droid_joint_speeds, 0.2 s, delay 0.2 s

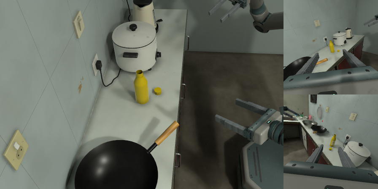R joints 25 45 19 136 -93 82 -5, 525 -278 328, 65 68 -33, 74 -67 9, 64. L joints -14 66 36 141 -92 45 -1, 493 314 321, 75 -62 -25, -65 -76 -5, 104. Torso joints 657. Camera 636 1018 1150, 16 -67 -73, -99 -15 -8

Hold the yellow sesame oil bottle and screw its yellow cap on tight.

[0.15, -0.05, -0.25, -0.08, -0.12, 0.04, -0.02, 0.50, 0.27, 0.33, -0.54, -0.05, -0.30, -0.34, 0.39, 0.19, -0.002]
